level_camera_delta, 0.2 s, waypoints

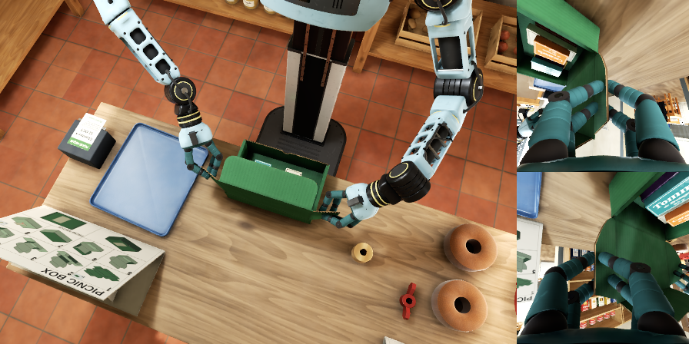R -165 914 338, 24 63 -73, 96 -6 27, 0, tips 18 -15 130, 19 2 130, -19 15 129, -19 -3 129. L 149 915 220, -65 75 -14, 28 7 -96, 0, tips 18 9 130, 19 -6 128, -19 -13 130, -19 2 129. Base. Camera 1960, -3 94 35, 100 3 0

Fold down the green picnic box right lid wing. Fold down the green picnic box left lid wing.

R525497513516534505499t500508497i500486492m500491497r500510494 L488498536497430494500t500494497i500505497m500516493r500489494 B499501500
